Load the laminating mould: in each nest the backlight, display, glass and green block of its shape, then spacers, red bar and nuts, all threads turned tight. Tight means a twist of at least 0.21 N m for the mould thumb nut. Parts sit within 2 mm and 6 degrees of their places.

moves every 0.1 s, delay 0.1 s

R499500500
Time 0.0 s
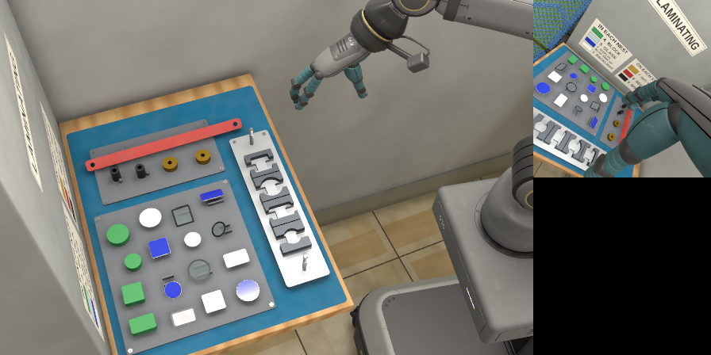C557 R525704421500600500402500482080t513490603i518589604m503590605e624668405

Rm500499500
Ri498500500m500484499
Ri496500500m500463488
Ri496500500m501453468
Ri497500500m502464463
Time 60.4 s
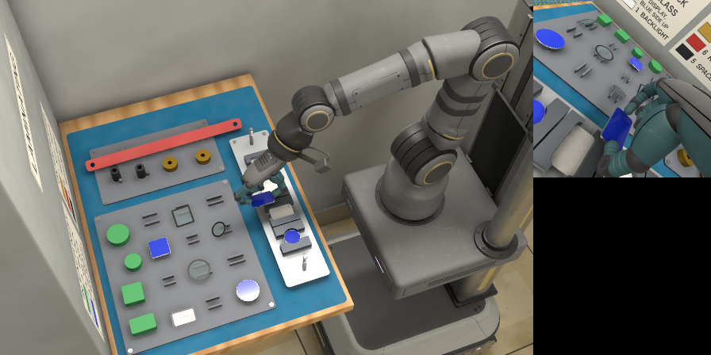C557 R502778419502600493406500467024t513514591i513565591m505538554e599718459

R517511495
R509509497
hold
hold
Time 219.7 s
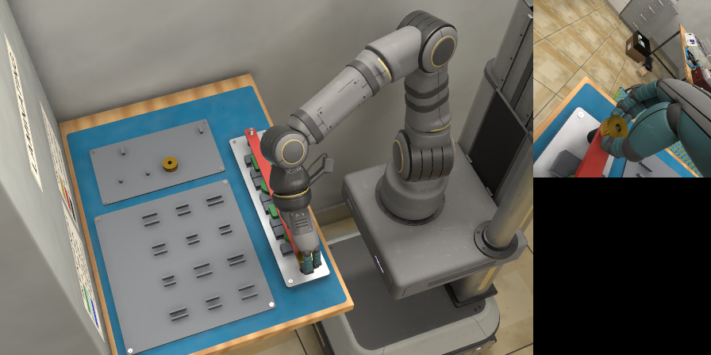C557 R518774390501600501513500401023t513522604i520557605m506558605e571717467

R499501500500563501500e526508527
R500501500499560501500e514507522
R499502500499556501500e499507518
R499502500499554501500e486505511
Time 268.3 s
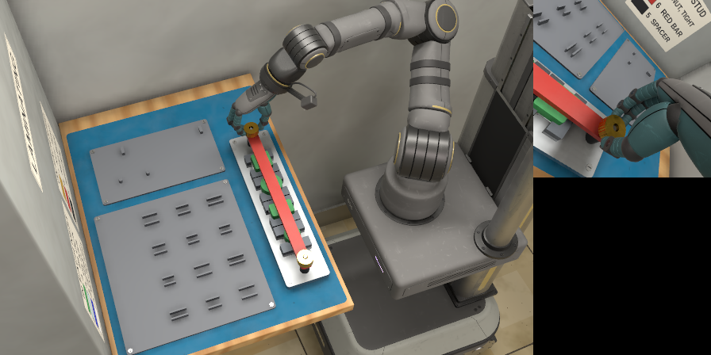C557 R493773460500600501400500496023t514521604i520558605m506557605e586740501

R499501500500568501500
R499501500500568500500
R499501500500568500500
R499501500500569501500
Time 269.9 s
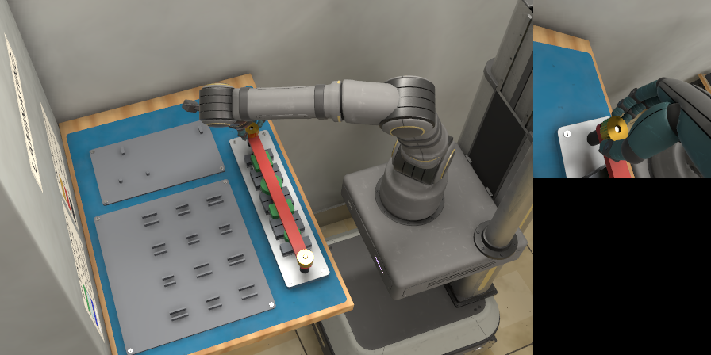C557 R493774460500600500548500588029t513517604i520559605m506559605e563718434

R499501500500429499500m500502500
R498501499500427500500e538507614
R498500499500426501500t500501500
R498499500499427501500i500501500e534536593
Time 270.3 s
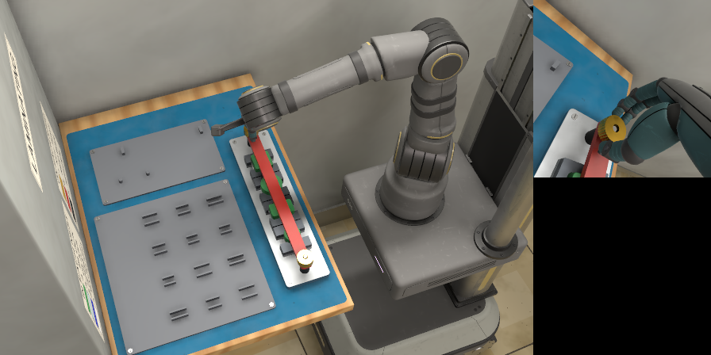C557 R493774460501600500472500596031t513517604i520559605m506560605e576717469

R499499500500427501500
R499499501500428501500
R499499501500427501500i500501500
R499499501500427500500m500501500
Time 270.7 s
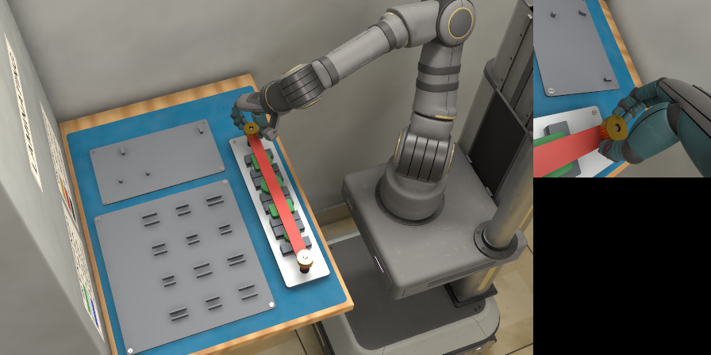C557 R493774460500600500410500544030t513517604i520560605m506561605e585734495

R499499500500427500500
R499500500500427500500
R498500500500427500500
R498501500500426500500
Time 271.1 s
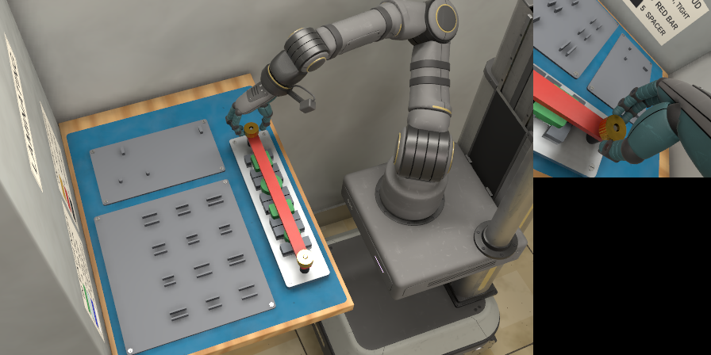C557 R493773460500600500407501464031t513517604i520561605m506561605e578755510

R498501500500426500500e442542507
R499501500500426500500
R499501500500426500500e441510488
R499500499500426500500e451485480
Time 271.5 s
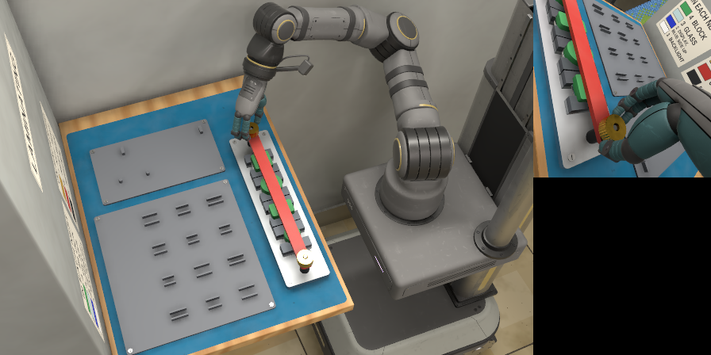C557 R493774461500600501464501407031t513517604i520561605m506561605e559766511

R499500499500430500500e458468474
R499498499499450500500
R499498499499472500500
hold
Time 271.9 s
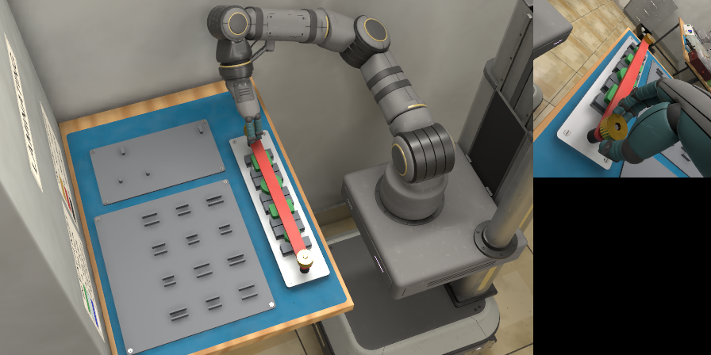C557 R493774460500600500534500406031t513517604i520561605m506561605e548759504

hold
R500500500
hold
Rt500505500i500496500m500495500e504495500
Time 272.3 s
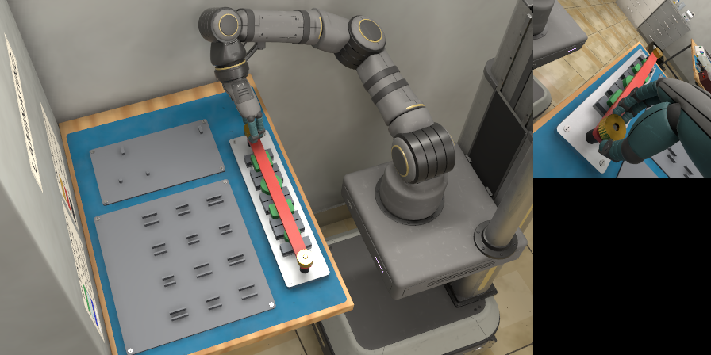C557 R493774460500600500539500408031t513517604i520561605m506561605e548759504

R501499500500501500500
Rt500505500i500496500m500495500e507491500
R501500500500501500500t500502500i500499500m500499500
R500500500500513500500t501508498i500497499m499496498e517489503
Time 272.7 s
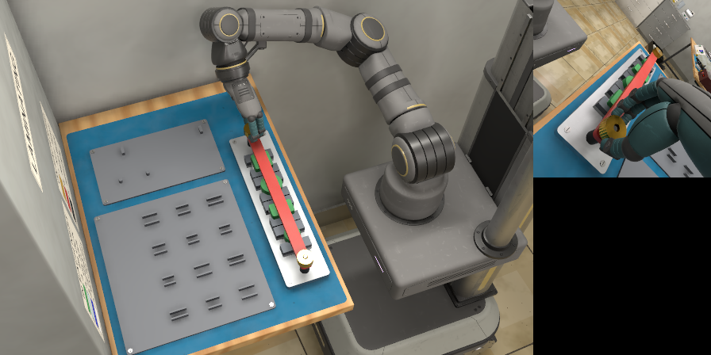C557 R493774460500600500538500407026t512520605i520558605m506558606e549756504

R500500501501535500500t502515496i499494499m499493497
R500500500500556500500t502517495i499493498m499492497
R500500500500568500500i499492498m500491497e569479509
R500500500500573500500
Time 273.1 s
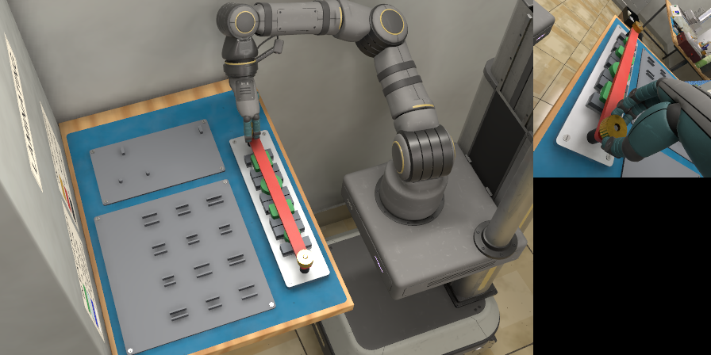C557 R493774460500600501489501401023t512522604i520558605m505558605e564751507

R500500500500574501500
R500500500500574501500e569458470
R500500499499574501500
R500500499499574501500e548450441
